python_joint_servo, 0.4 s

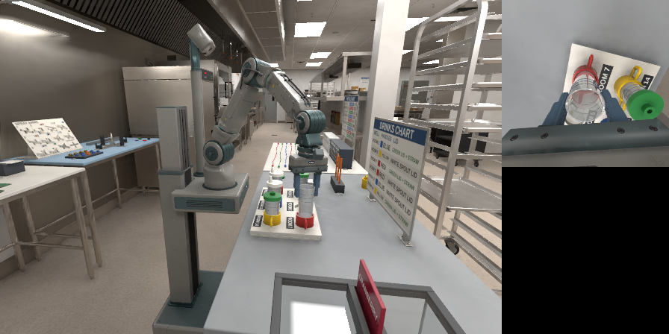R joints 20 26 -29 101 15 57 18, 425 -333 130, 0 0 -100, -96 -29 0, 52. Torso joints 500. Base. Camera 340 -1120 422, -11 96 -26, 99 12 0
arm.servo_j([0.343, 0.457, -0.514, 1.770, 0.261, 0.988, 0.311])
arm.gripper.move(0.052)
torso.move(0.500)
base.move(0.000, 0.000, 0.000)

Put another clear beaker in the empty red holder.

arm.servo_j([0.359, 0.502, -0.495, 1.805, 0.291, 0.913, 0.288])
arm.gripper.move(0.048)
